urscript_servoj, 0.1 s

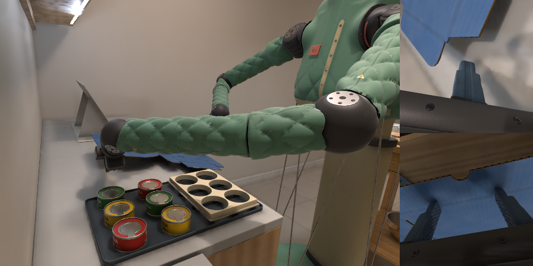R joints 37 62 -78 128 11 -58 69, 588 -231 851, 62 16 -77, -25 97 0, 80. L joints 60 27 -73 68 106 -44 33, 958 12 903, 20 -76 -62, -16 60 -79, 0. Torso joints 821. Base. Camera 904 801 1204, -30 -92 -25, -95 30 5
servoj([0.6385, 1.0787, -1.3590, 2.2420, 0.1847, -1.0162, 1.1959]) # right
rq_move(69) # right
servoj([1.0403, 0.4709, -1.2825, 1.1911, 1.8522, -0.7668, 0.5727]) # left
rq_move(255) # left
set_torso([0.821])
set_base([0.000, 0.000, 0.0000])

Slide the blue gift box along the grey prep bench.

servoj([0.6344, 1.0810, -1.3584, 2.2429, 0.1728, -1.0116, 1.2004]) # right
servoj([1.0323, 0.4122, -1.2903, 1.1259, 1.8492, -0.7492, 0.5499]) # left
